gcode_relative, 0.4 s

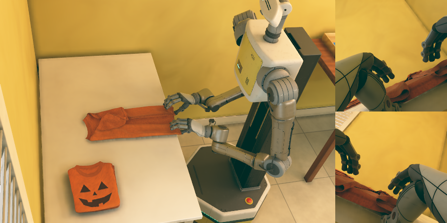R 410 -110 792, 81 28 -51, 53 0 85, 58, tips 13 14 134, 25 90 135, 6 87 135, -11 88 131. L 410 13 791, 81 -27 -51, -53 0 -85, 56, tips 13 -15 134, 25 -87 135, 6 -87 135, -11 -88 131. Base. Camera 932 1303 2365, -23 -65 -72, -97 21 12

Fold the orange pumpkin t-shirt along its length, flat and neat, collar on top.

T1 G91 G1 X-2.7 Y-0.5 Z0.9 A0.0 B0.0 C0.0 S45.6
T1 M100 (thumb) 0.8 4.5 0.0
T1 M100 (index) 0.0 -6.3 0.4
T1 M100 (middle) 0.0 -5.5 0.3
T1 M100 (ring) 0.0 -6.1 0.0
T2 G91 G1 X-2.9 Y-0.1 Z1.5 A0.0 B0.0 C0.0 S43.6
T2 M100 (thumb) 0.7 -4.0 0.0
T2 M100 (index) 0.0 6.0 0.0
T2 M100 (middle) 0.0 6.2 0.0
T2 M100 (ring) 0.0 6.0 0.0
